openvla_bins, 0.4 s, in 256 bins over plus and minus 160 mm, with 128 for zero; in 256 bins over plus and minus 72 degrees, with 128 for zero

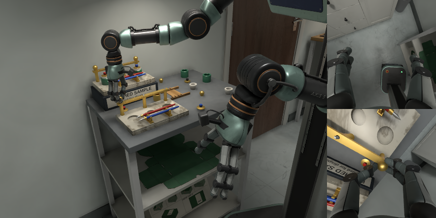R -179 -47 1043, 6 89 46, -38 45 -81, 14, tips 0 -15 145, 12 15 146, -12 16 146. L 104 135 577, -36 86 37, -16 -45 88, 126, tips 0 75 145, 12 -74 147, -12 -74 147. Base. Camera 534, -6 -88 -46

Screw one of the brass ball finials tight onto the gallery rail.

129 128 127 133 203 167 0 128 128 128 128 128 128 128 128 128 128 128 128 128 128 128 255 128 128 128 128 128 128 128 128 128 128 128 128
